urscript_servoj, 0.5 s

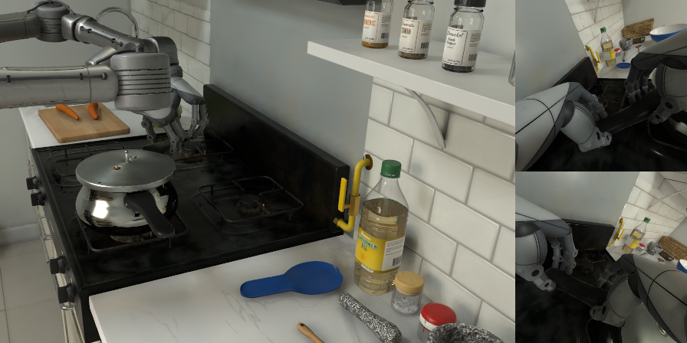R joints 87 37 -86 121 57 -104 155, 613 -38 1089, 18 16 -97, 64 -77 0, 37, tips 14 22 134, 25 74 135, 7 76 135, -11 77 131. L joints 84 48 -80 96 98 -42 17, 684 20 1090, -21 -18 -96, -64 77 -1, 29, tips 15 -27 134, 25 -70 136, 7 -74 135, -11 -71 132. Torso joints 809. Base. Camera 189 -1245 1561, 46 80 -39, 87 -48 4
servoj([1.5151, 0.6525, -1.4958, 2.1077, 0.9991, -1.8238, 2.7048]) # right
rq_move(164) # right
set_thumb([0.014, 0.022, 0.134]) # right
set_index([0.025, 0.074, 0.135]) # right
set_middle([0.007, 0.076, 0.135]) # right
set_ring([-0.011, 0.077, 0.131]) # right
servoj([1.4605, 0.8335, -1.3899, 1.6726, 1.7135, -0.7315, 0.2896]) # left
rq_move(184) # left
set_thumb([0.015, -0.027, 0.134]) # left
set_index([0.025, -0.070, 0.136]) # left
set_middle([0.007, -0.074, 0.135]) # left
set_ring([-0.011, -0.071, 0.132]) # left
set_torso([0.809])
set_base([0.000, 0.000, 0.0000])

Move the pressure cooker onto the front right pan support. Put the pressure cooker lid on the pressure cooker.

servoj([1.5195, 0.6571, -1.4888, 2.1135, 1.0056, -1.8301, 2.7039]) # right
rq_move(200) # right
set_thumb([0.016, 0.066, 0.117]) # right
set_index([0.022, 0.050, 0.126]) # right
set_middle([0.006, 0.061, 0.129]) # right
set_ring([-0.011, 0.070, 0.129]) # right
servoj([1.4596, 0.8344, -1.3918, 1.6743, 1.7101, -0.7304, 0.2910]) # left
rq_move(221) # left
set_thumb([0.015, -0.034, 0.133]) # left
set_index([0.024, -0.066, 0.134]) # left
set_middle([0.007, -0.073, 0.135]) # left
set_ring([-0.012, -0.069, 0.131]) # left
set_base([0.000, 0.000, -0.0002])
